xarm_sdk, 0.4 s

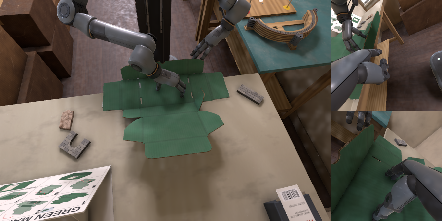R 523 -27 817, 2 1 -100, 26 97 2, 91, tips 16 -7 124, 28 100 125, 6 102 124, -18 102 121. L 344 205 825, 0 1 -100, -39 92 1, 48, tips 35 -81 94, 33 -137 103, 6 -154 101, -21 -134 108. Base. Camera 986 -140 1520, -45 9 -89, 19 98 1
right.set_servo_cartesian([523.4, -26.9, 817.5, 179.1, 1.0, 165.0])
right.set_gripper_position(807)
right.move_thumb(16.4, -6.5, 123.7)
right.move_index(28.5, 100.3, 125.4)
right.move_middle(5.6, 101.9, 124.2)
right.move_ring(-17.5, 101.8, 121.4)
left.set_servo_cartesian([344.2, 205.3, 825.4, 179.2, 0.1, -157.1])
left.set_gripper_position(426)
left.move_thumb(35.2, -80.6, 93.6)
left.move_index(32.6, -136.9, 103.4)
left.move_middle(5.6, -153.5, 101.0)
left.move_ring(-20.7, -133.7, 108.4)
base.move(0.0, 0.0, 0.0)

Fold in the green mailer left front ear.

right.set_servo_cartesian([521.3, -28.7, 809.6, 180.4, 0.4, 165.2])
right.set_gripper_position(812)
right.move_thumb(17.4, -6.8, 123.7)
right.move_index(28.3, 99.7, 125.5)
right.move_middle(5.6, 101.3, 125.2)
right.move_ring(-17.7, 101.8, 121.4)
left.set_servo_cartesian([410.2, 201.9, 859.2, 175.5, -0.2, -162.3])
left.set_gripper_position(437)
left.move_thumb(35.1, -80.5, 93.7)
left.move_index(32.7, -139.8, 100.6)
left.move_ring(-20.7, -135.7, 106.5)
